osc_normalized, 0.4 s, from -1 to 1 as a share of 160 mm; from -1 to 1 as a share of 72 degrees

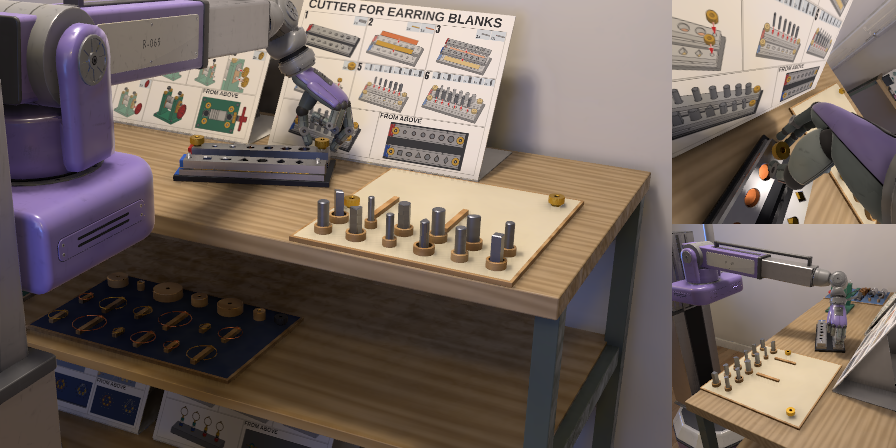R 773 -2 55, -8 11 -99, 39 -91 -14, 32, tips 15 24 122, 24 71 123, 6 70 123, -8 30 73, -18 31 65. Base. Camera -864 -854 626, 83 42 -37, 45 -89 1

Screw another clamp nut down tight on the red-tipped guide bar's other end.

[-0.001, 0.002, 0.000, -0.002, -0.001, 0.665, 0.34, 0.000, 0.000, 0.000, 0.000, 0.000, 0.000, 0.000, 0.000, 0.000, 0.001, 0.009, 0.027, -0.003, 0.005, 0.009, 0.000, 0.000, 0.000]
